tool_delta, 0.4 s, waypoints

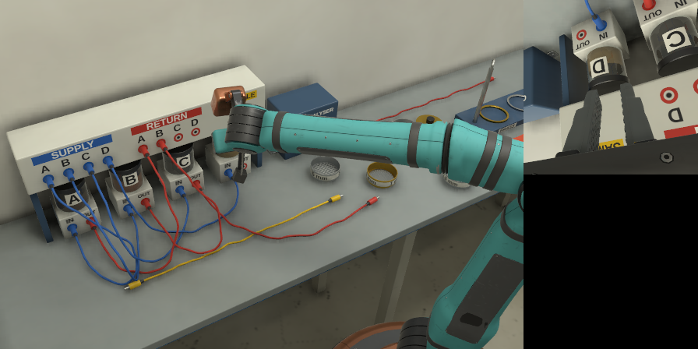R -62 837 1036, -18 72 67, -97 0 -26, 20. Camera 1056, 0 67 74, 100 -1 0

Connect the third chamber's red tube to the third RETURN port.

R556368507536511541499
